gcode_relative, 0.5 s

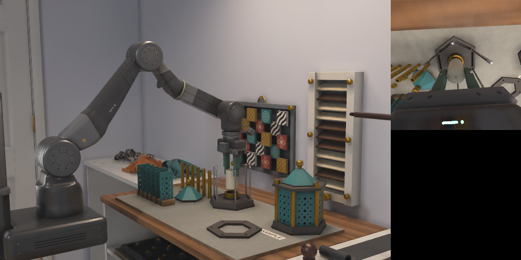R 668 -90 952, 0 0 -100, 6 -100 0, 41. Base. Camera -364 -1486 1325, 53 84 -12, 85 -53 -1

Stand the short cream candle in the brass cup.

G91 G1 X0.1 Y0.3 Z-16.3 A0.0 B0.0 C0.0 S36.9
